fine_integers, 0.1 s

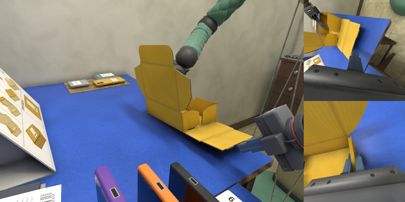R 708 -152 839, 64 23 -73, 20 -97 -14, 8. L 640 218 871, 12 -71 -69, -22 66 -72, 0. Base. Camera 980 497 1145, -32 -86 -40, -94 34 3
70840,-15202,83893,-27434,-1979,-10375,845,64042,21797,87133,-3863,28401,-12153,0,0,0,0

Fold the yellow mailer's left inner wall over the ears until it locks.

70793,-15285,83881,-27216,-1827,-10218,0,64667,21151,83123,-2811,28411,-11195,0,4,-2,-6
